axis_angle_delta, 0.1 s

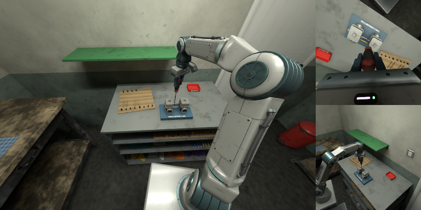R 569 110 289, 4 3 -100, -69 72 0, 31. Camera 3 162 672, 69 9 -72, 13 -99 0

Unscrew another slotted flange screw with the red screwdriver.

position: 0.3 -0.1 -0.2; rotation: 0.01 0.01 1.00 29.0; gripper: 2.3
